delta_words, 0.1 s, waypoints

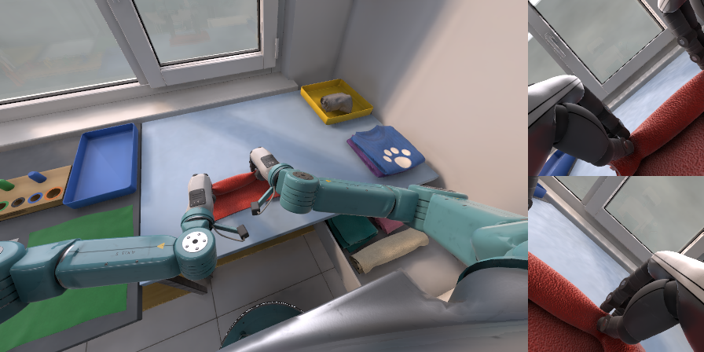R -24 453 347, -22 90 37, -36 -43 83, 3, tips 15 33 125, 22 50 126, 4 51 125. L -154 452 282, -13 81 57, 24 59 -77, 0, tips 14 -35 125, 18 -50 125, 3 -48 125. Base. Head -20 54. Camera 1205, 0 81 58, 100 0 0

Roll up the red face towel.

R right 7 down 2 near 20 tipaway 14 tipleft 6 close 2t501515495i498491496m501496498 L right 7 down 5 near 17 tipaway 8 tipleft 2t502483494i501513495m501505498 B500500500 E503498
